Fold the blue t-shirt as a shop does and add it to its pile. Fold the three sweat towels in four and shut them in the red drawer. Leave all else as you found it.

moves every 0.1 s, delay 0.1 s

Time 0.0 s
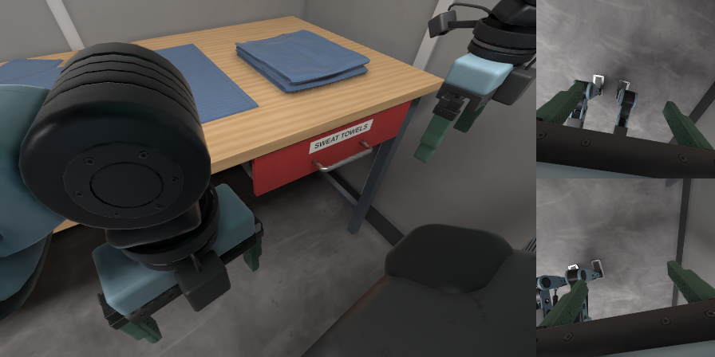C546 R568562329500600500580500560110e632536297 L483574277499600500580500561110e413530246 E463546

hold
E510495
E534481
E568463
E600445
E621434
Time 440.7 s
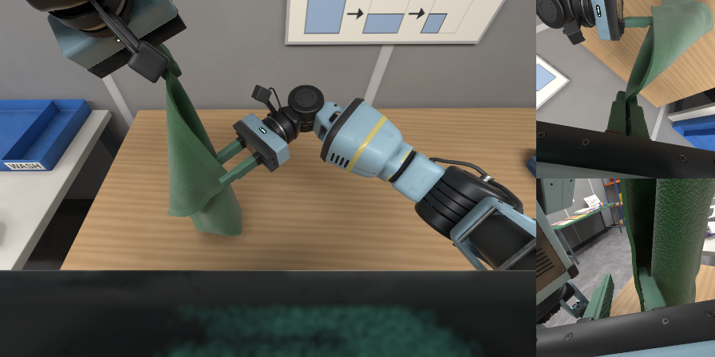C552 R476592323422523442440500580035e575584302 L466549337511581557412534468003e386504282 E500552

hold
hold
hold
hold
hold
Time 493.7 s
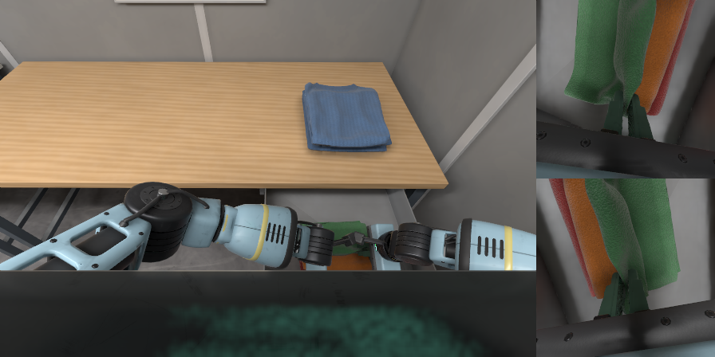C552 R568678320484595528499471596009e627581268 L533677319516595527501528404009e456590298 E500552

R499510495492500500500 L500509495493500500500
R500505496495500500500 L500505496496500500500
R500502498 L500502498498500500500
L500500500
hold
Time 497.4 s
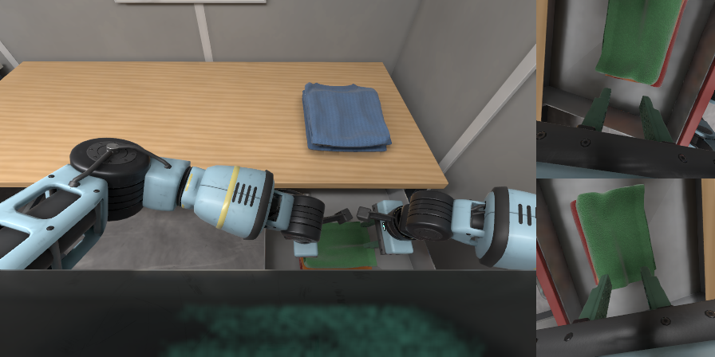C552 R563649323484594530499469595041e633570268 L522648322516594530501530405041e441572309 E500552

R496484509504500500500 L489484510504500501500
R499494504 L497495503502500501500
hold
hold
R498503495500501499496 L493498500499500501500
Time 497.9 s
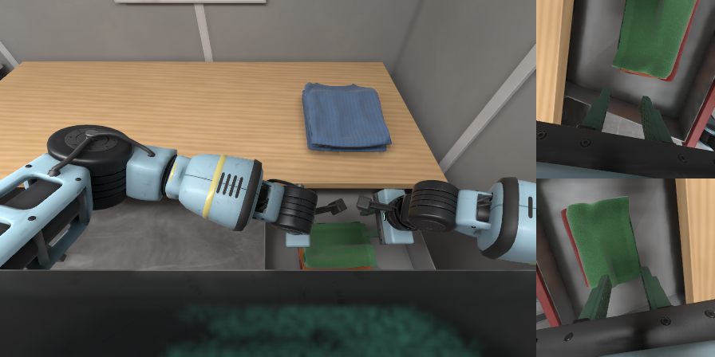C552 R562645325484593533499466594041e633569268 L520644325515593534501534406041e438570310 E500552

R496505489500502498490 L485495500498500502500
R494507484500502497500 L478492499498500503500
R493509480500502496493 L473490498498499504500
R492511478500503495500e494510505 L470489499497499505500e480485503
R492510478500503495494 L469489499497500505500
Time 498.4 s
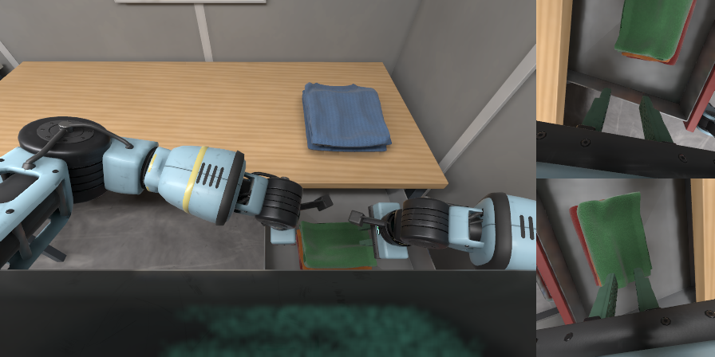C552 R559649316491594534501466594024e631573269 L508640324509595530500531405041e429565311 E500552

R492510478500503495500 L469489499497500505500
R493511477500503495495 L470489499497499505500
R493510477500502496500 L470489499498499505500
R493510477500502497496 L470489498498500503500
R493510477501501498500 L470489499
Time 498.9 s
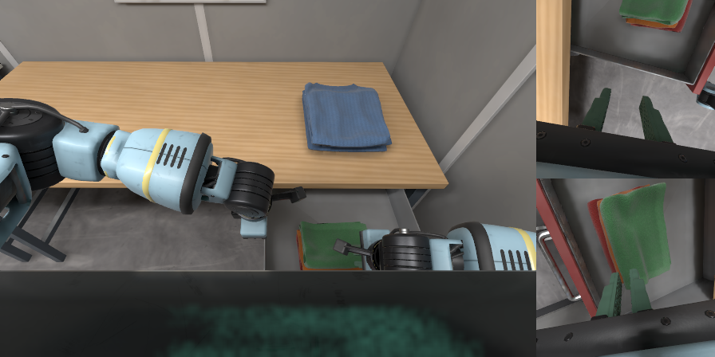C552 R555654304500594534502466594009e627580270 L491634323501596526498526404041e416558310 E500552

R493509477 L471489499
R493509477501500500500 L471490499500500501500e474487492
R494510477501500500492 L471489499e474486491
R494510477501500500500 L471489499e472489489
R494510477501500500500 L471490499e472491487
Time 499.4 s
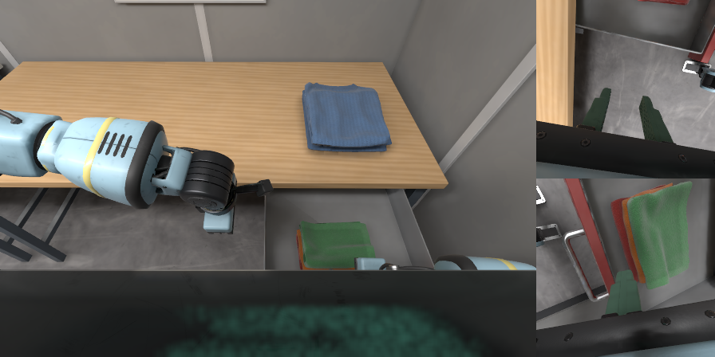C552 R551660290501593536502463593000e624587266 L473627323501597526497526403041e401552305 E500552

R494512480503500500500 L471491500e472491486
R495516484504500500500 L472491500e474491485
R496519488504500500500 L475493500
R497519492504500500500 L478493501
R498521496504500500500 L482496501
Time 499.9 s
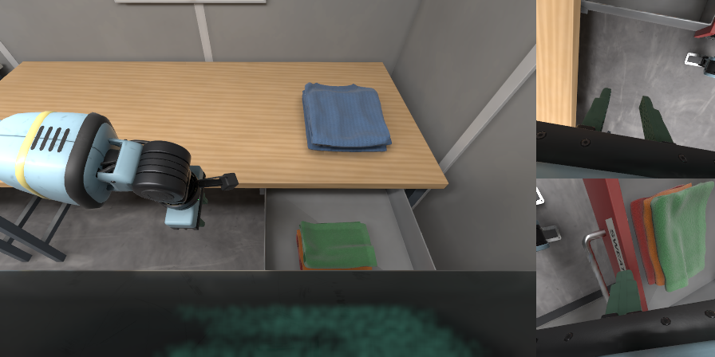C552 R548668284501591543502457590000e621595262 L461623323501597526497526403041e387548298 E500552

R500521499504500500500e494508498 L486497500
R500518501503500500500 L490498500
R500513501502500500500 L493498500
L496499500
hold
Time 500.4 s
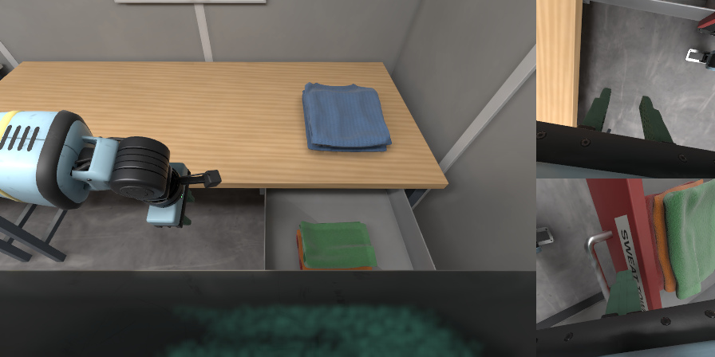C552 R548676283501588547502453588000e619598261 L456622323501597526497526403041e383547294 E500552

R500500500
hold
R500500501
R500500504
R500501507501500500500
R500501508
R500501508501500500500
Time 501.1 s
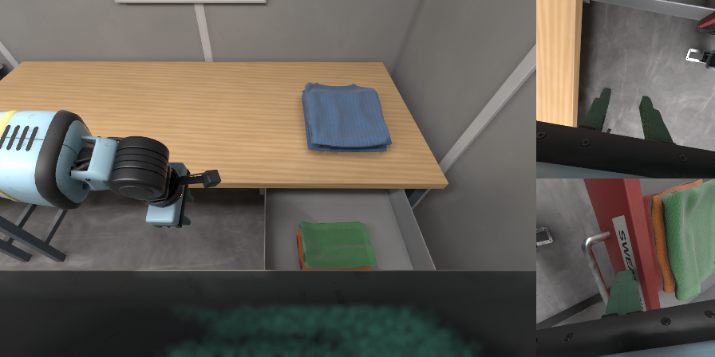C552 R548677285501588547502453588000e619598262 L456622323501597526497526403041e383547294 E500552

R500501513
R500501519503501500500
R501501528504501500500
R501502533504500500500
R501502535505500500500
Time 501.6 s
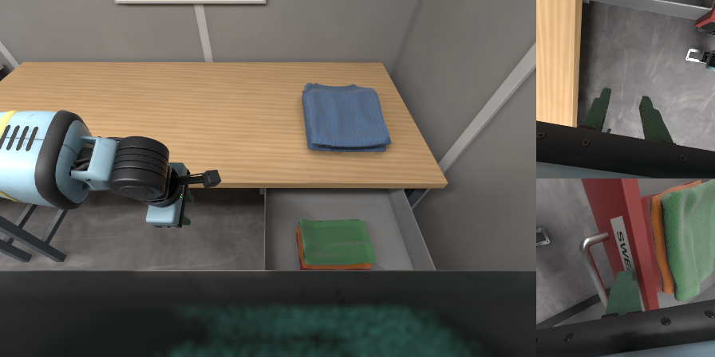C552 R548677290501588548502452588000e619597264 L456622323501597526497526404041e383547295 E500552

R501502533505501500500
R501502533505501500500
R501502534e494498512
R501503534504501500500e494497512
R501503534505501500500e494499510
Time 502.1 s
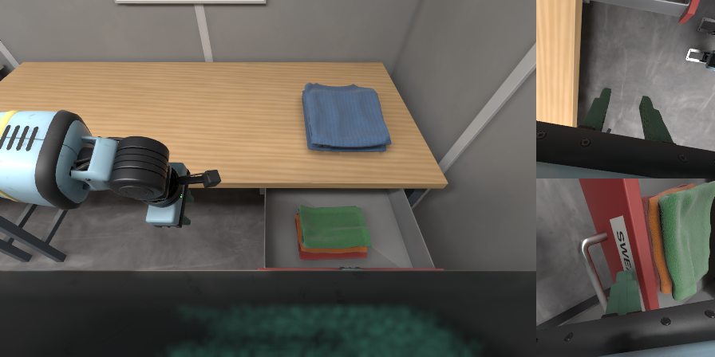C552 R549677303501585552501448585000e617595268 L456622323501597526497526404041e383547295 E500552

R501503533505501500500
R501503533505501500500
R501503533505501499500
R502503534505500499500
R502503533504500500500
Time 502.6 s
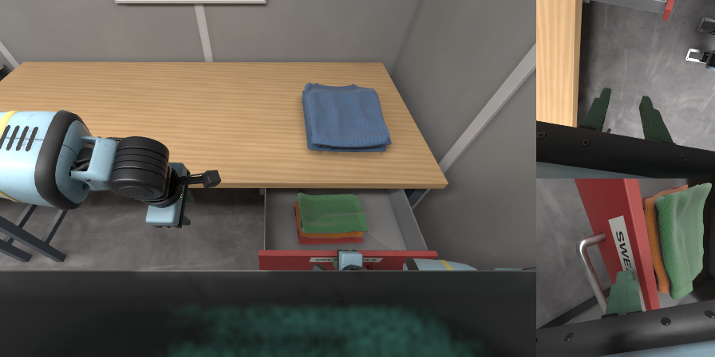C552 R549677315501581558502442581000e615595272 L456622323501597526497526404041e383547295 E500552

R502503533504501500500
R502503533504501499500
R502503533504501499500e491499511 L500501502
R502503533504501500500e491499511
R502504533504501500500e491500509
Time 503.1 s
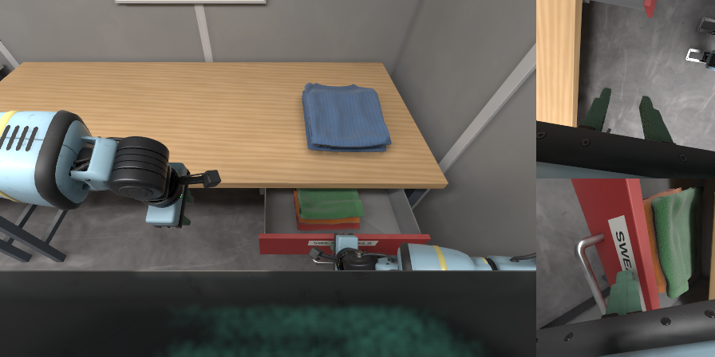C552 R549677328501578563501437578000e612595275 L456622323501597526497526404041e383547295 E500552

R502504533504501499500
R502504532504501499500
R502504531504501499500
R503504531505501499500
R503504532505501500500
